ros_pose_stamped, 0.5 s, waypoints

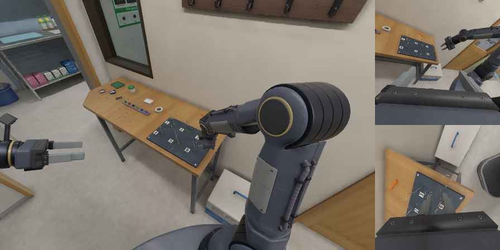R 473 -239 981, 30 -16 -94, -88 32 -34, 26. L 405 230 1181, 20 -87 -45, -80 -41 44, 110. Camera 51 -21 1558, 69 -19 -70, -26 -97 0
right_pose: {position: {x: 0.4730, y: -0.2395, z: 0.9811}, orientation: {x: -0.561, y: 0.810, z: -0.153, w: 0.082}}
right_gripper: {position: 0.0260}
left_pose: {position: {x: 0.4045, y: 0.2299, z: 1.1813}, orientation: {x: 0.778, y: -0.345, z: 0.314, w: 0.420}}
left_gripper: {position: 0.1100}

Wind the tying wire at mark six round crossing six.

right_pose: {position: {x: 0.4609, y: -0.2468, z: 0.9521}, orientation: {x: -0.362, y: 0.920, z: -0.113, w: 0.095}}
left_pose: {position: {x: 0.4048, y: 0.2300, z: 1.1812}, orientation: {x: 0.778, y: -0.345, z: 0.315, w: 0.420}}
